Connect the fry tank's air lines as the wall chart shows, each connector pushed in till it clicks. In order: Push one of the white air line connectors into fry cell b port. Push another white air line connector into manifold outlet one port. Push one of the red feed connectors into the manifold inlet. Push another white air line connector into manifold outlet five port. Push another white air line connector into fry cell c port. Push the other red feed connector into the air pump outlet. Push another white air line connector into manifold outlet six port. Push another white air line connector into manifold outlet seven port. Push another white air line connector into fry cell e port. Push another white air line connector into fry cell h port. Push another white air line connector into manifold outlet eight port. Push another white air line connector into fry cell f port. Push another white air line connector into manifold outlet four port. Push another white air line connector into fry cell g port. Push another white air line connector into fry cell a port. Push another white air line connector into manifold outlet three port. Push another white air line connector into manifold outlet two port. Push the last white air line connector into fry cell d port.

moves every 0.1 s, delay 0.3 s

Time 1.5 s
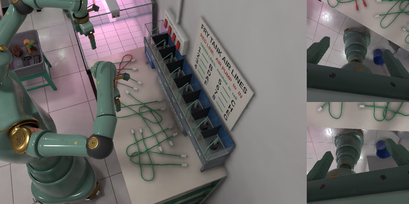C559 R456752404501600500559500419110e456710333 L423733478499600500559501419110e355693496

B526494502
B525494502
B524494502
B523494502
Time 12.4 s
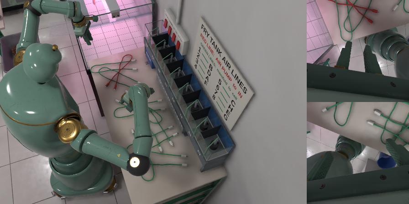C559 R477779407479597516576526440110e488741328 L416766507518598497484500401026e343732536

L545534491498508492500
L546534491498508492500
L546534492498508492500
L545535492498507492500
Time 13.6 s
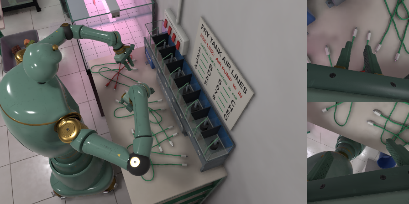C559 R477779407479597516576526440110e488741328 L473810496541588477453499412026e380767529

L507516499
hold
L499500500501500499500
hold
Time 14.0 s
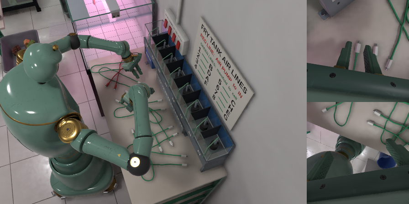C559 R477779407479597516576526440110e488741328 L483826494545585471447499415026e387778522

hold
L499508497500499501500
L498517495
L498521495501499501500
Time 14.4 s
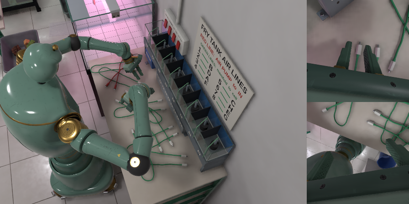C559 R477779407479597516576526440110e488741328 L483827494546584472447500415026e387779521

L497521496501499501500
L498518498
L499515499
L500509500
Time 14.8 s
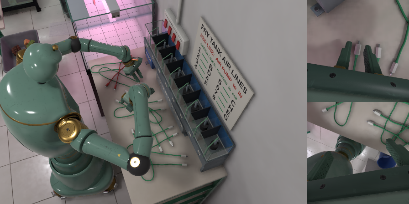C559 R477779407479597516576526440110e488741328 L483833492545585473448500414026e387782520

hold
hold
L500500499500500500474
hold
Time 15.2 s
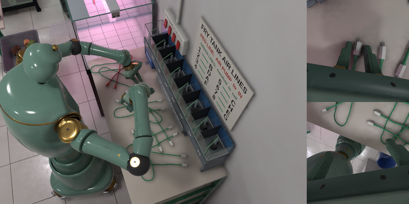C559 R477779407479597516576526440110e488741328 L482840491544585473449500414026e387785518

hold
R500499500
hold
hold
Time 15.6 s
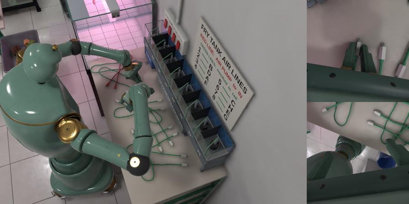C559 R477779407479597516576526440110e488741328 L482840491544585473449500414012e387785518

hold
L500487500
L500474500
L499466500
L499464500500499500500
L500461503500495500500
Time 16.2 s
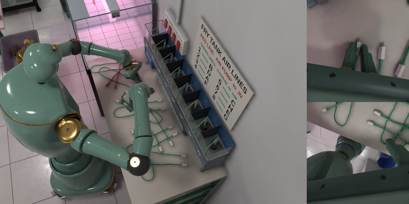C559 R477779407479597516576526440110e488741328 L482838491545585473449500414012e387784519

L501460508500489500500e500475510
L501466514499480500500
L501474519499472500500
L501481522500469500500
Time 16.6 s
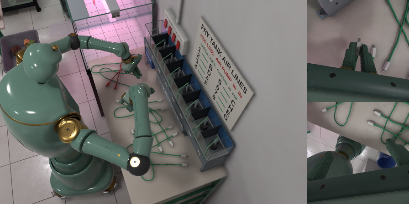C559 R477779407479597516576526440110e488741328 L482822492546585475452500412012e387776522

L501485522500469499500
L504489522500469499500
L508493523500471499500
L514502519500479500500
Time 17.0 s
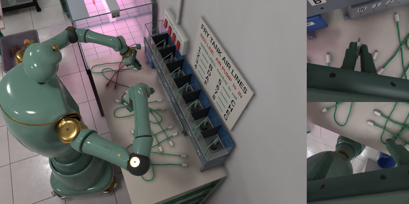C559 R477779407479597516576526440110e488741328 L483810500552585494488500401012e386767526

L519509514500489500500
L519511510500495500500
L516510507
L509506503
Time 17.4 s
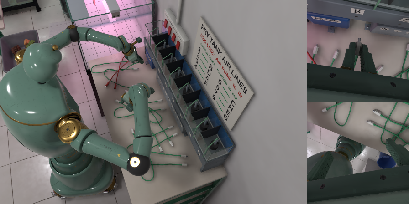C559 R477779407479597516576526440110e488741328 L487808510551585515529500404012e390764524

hold
hold
L499500500
hold
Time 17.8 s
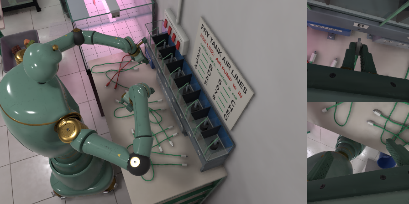C559 R477779407479597516576526440110e488741328 L494812513550585517533500406012e396766519

hold
hold
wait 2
L502501502
L505501504
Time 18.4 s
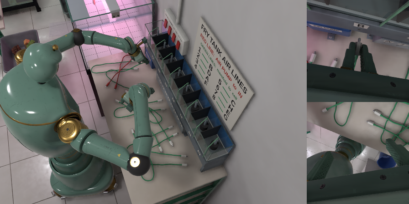C559 R477779407479597516576526440110e488741328 L494812513550585517533500406012e396766519

L506501504
L506500504
L506500504
L506500503
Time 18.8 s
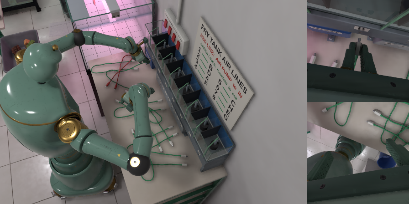C559 R477779407479597516576526440110e488741328 L496813514550585517533500406012e396766519

L506499502
L507500502500499500500
L508500503
L509500504
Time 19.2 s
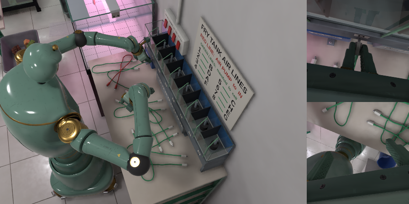C559 R477779407479597516576526440110e488741328 L498813516550585517533500406012e399766517

L509500504
hold
L503500501
L499500500
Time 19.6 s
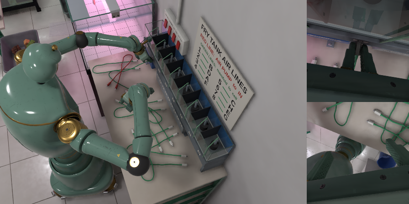C559 R476779407479597516576526440110e488741328 L500813516549586517534500406012e401766514

L498500499
hold
hold
hold
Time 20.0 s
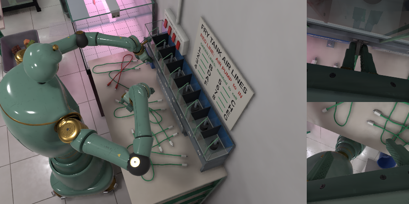C559 R477779407479597516576526440110e488741328 L500813516549585518534500406012e401766515

L499500499500500500515
L499500499500501500514
hold
hold
L498498500
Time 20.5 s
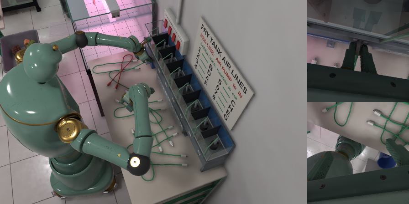C559 R477779407479597516576526440110e488741328 L500813516550585518534500406024e400766515

L494490498
L489482494
L487480483500506500500
L487482471500514500500
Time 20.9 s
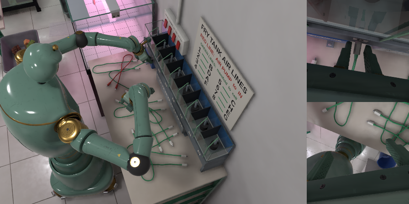C559 R477779407479597516576526440110e488741328 L500813516550585517533500406026e400766516

L490490458500522500500e493497507
L493497447500528500500
L494500443500530500500
L494503443500530500500
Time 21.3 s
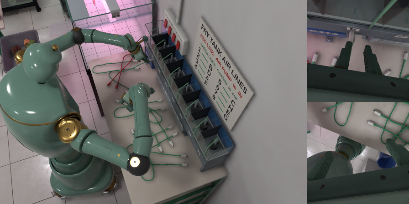C559 R477779407479597516576526440110e488741328 L495806511551585514527500404026e395764520

L494515449500527501500
L494528457500523501500
L496538471499515500500
L498542485499508500500
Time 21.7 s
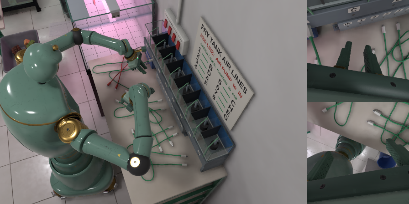C559 R477779407479597516576526440110e488741328 L491805485553584490480500402026e396766519

L498536493500504500500
L499525496500502499500
L499512497500501499500
L499503499
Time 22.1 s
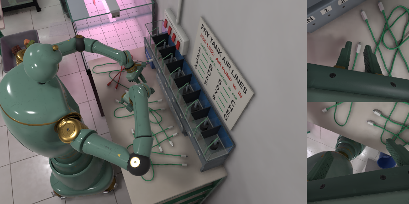C559 R477779407479597516576526440110e488741328 L489821472548585477457499410026e397776515

hold
hold
hold
hold
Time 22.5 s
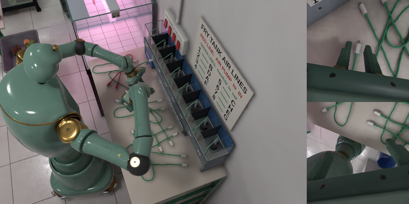C559 R477779407479597516576526440110e488741328 L489827471548584476455500411026e396780514

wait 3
L500512497500501501500
L501525494501501502500
L500529495
L500524498
L499513500500501500500
hold
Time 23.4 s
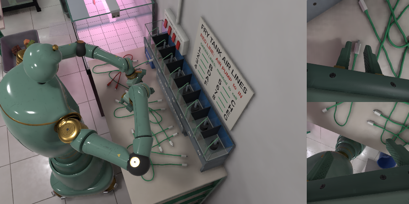C559 R477779407479597516576526440110e488741328 L489833469546585476454500411026e397782511

hold
hold
L500500500500499500474
hold
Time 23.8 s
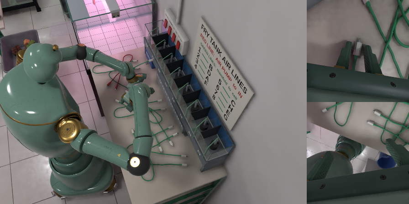C559 R477779407479597516576526440110e488741328 L489839469546585476453500411026e397785509

L499500499500500500500
L499499500
hold
L500499500
hold
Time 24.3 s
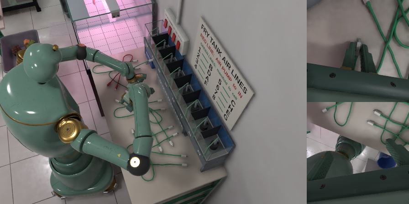C559 R477779407479597516576526440110e488741328 L489840469546586476454500411012e397785509

hold
L499486500
L499471500
L500463500
L500460499499499501500
L503460502495491502500
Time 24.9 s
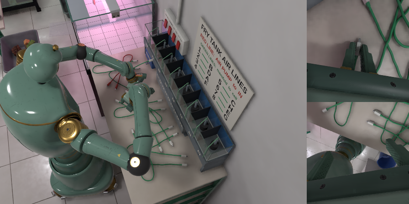C559 R477779407479597516576526440110e488741328 L489837469546585476454500411012e397784510

L505463505491482503500
L507475507487476503500
L508487508485472502500
L508493509484470501500
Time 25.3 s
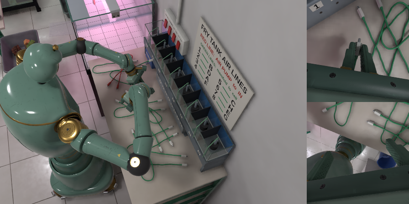C559 R477779407479597516576526440110e488741328 L490820470546585476460496409012e398776513

L509497509484470499500e496501503
L512504510486472497500e497507500
L514512511488476497500
L515519509492486498500
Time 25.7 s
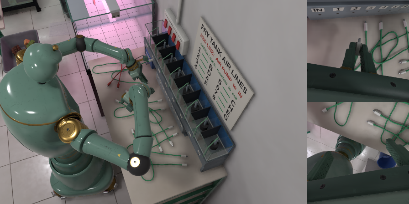C559 R477779407479597516576526440110e488741328 L493813473552583479500475403012e398773515

L514522506497495498500
L512523505500498499500
L512523504
L512522504
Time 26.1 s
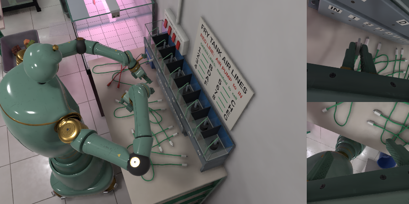C559 R477779407479597516576526440110e488741328 L499818477561578483531458415012e398778513

L510519504
L505511502
hold
hold
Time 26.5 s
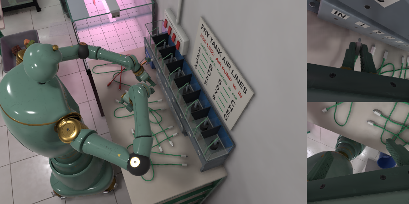C559 R477779407479597516576526440110e488741328 L505828480562577484532457415012e401782507

hold
hold
L502500502
L504500504
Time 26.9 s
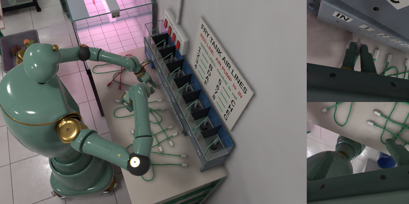C559 R477779407479597516576526440110e488741328 L507831480562577485532457415012e402783505

L505500504
L505500504
L505499503
L506499502
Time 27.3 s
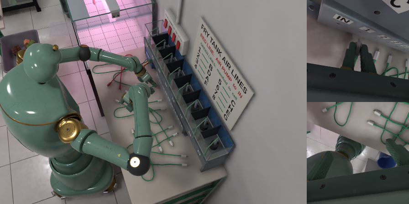C559 R477779407479597516576526440110e488741328 L508831481562577484532457415012e403783505

L506499502
L507500502500501500500
L508500503
L509500503
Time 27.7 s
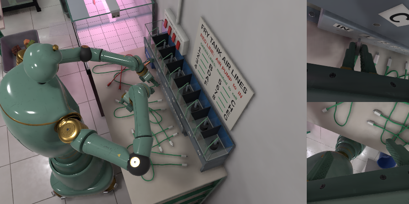C559 R477779407479597516576526440110e488741328 L510831482562577485532458415012e405782503

L509500503
hold
L503500501
L499500499
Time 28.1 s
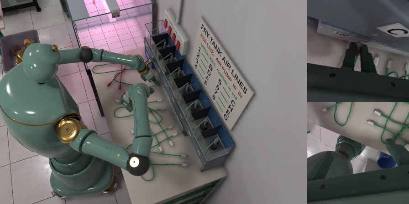C559 R476779407479597516576526440110e488741328 L512831483561578484531458415012e407781500

L498500498
hold
hold
hold
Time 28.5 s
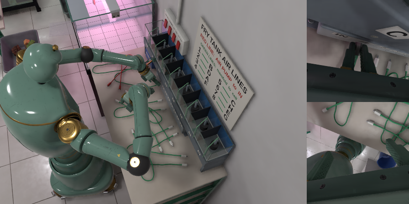C559 R477779407479597516576526440110e488741328 L512831483561577484531458415012e407781501

L500499500500500500500
hold
hold
hold
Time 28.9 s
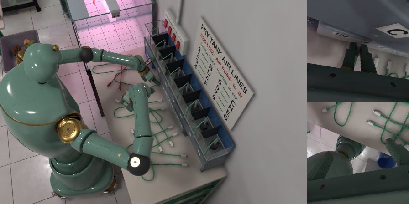C559 R477779407479597516576526440110e488741328 L512831483562577485531458415012e406781501

L499499500500500500514
hold
hold
hold
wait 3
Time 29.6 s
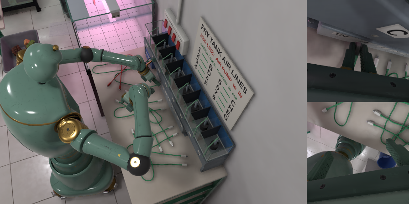C559 R477779407479597516576526440110e488741328 L512831483562577484531458415012e407781501

L493492501
L485482502
L478472502501504500500
L474465500502509501500
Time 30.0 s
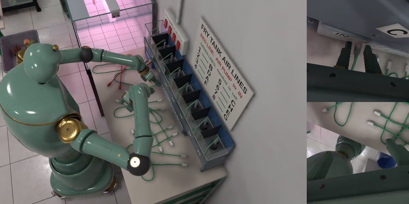C559 R477779407479597516576526440110e488741328 L512831483562577484531458415026e406781501

L470460497503516501500
L468457495504523501500
L467466495506528502500
L467478496507532501500
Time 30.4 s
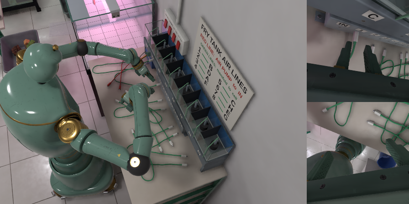C559 R477779407479597516576526440110e488741328 L502818484560578481524460412026e400778511

L469488497507534500500
L470495498507534499500
L470499498507533498500
L471500498507534497500
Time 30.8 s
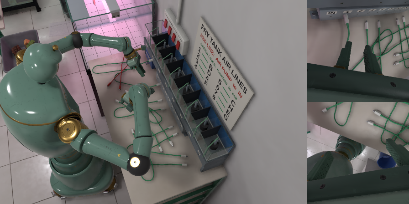C559 R477779407479597516576526440110e488741328 L489806483550580467490467406026e393772520

L471500499506534497500
L470500500506533496500
L470501500505534495500
L470502500504534495500
